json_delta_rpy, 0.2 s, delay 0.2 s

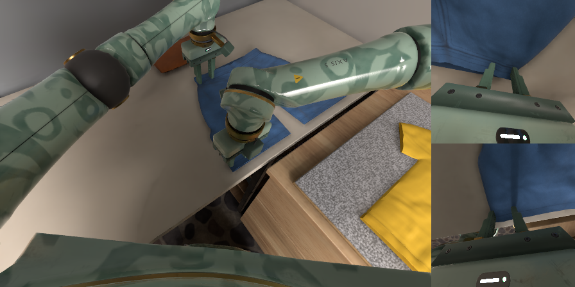R 373 -28 138, 0 0 -100, 64 -77 0, 34. L 647 82 138, 0 0 -100, -64 77 0, 35. Base. Head 5 60. Camera 165 6 559, 50 4 -87, 9 -100 0

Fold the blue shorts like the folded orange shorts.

{"right": {"position": {"x": -0.7, "y": -0.1, "z": -2.2}, "rotation": {"roll": 0.0, "pitch": 0.0, "yaw": -0.2}}, "left": {"position": {"x": 0.2, "y": 0.1, "z": -2.2}, "rotation": {"roll": -0.2, "pitch": 0.0, "yaw": 0.0}}}
